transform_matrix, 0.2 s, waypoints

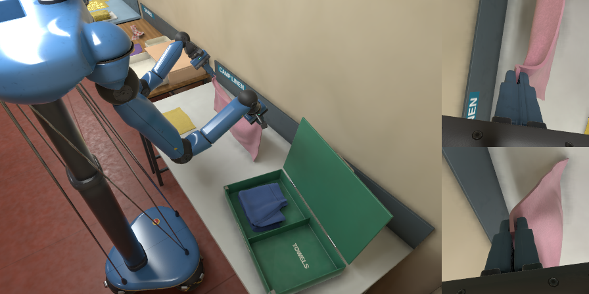R 623 -196 302, 49 22 -84, -87 7 -49, 7. L 623 194 358, 43 -47 -77, -86 5 -51, 3. Base. Camera -39 -937 1111, 37 61 -70, 83 -55 -4
right matrix: 0.045 -0.868 0.495 0.623 -0.974 0.073 0.216 -0.196 -0.224 -0.492 -0.842 0.302; gripper: 0.007
left matrix: -0.278 -0.860 0.427 0.623 -0.880 0.050 -0.473 0.194 0.386 -0.507 -0.771 0.358; gripper: 0.003
base: 0.000 0.000 0.000

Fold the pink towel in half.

right matrix: 0.060 -0.874 0.482 0.622 -0.983 0.033 0.182 -0.196 -0.175 -0.485 -0.857 0.310
left matrix: -0.255 -0.871 0.421 0.618 -0.874 0.022 -0.485 0.198 0.413 -0.492 -0.767 0.345; gripper: 0.000
